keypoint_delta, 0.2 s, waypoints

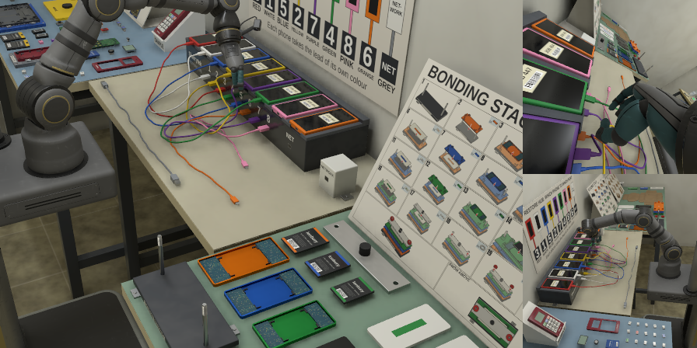R -37 690 1484, 17 99 0, 4 0 -100, 10, tips 14 23 90, 14 56 91, 6 36 62. Base. Camera 802, 1 54 84, 100 -2 0

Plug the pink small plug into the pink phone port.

R500515463515498493492499488t500500500i500500500m500500500
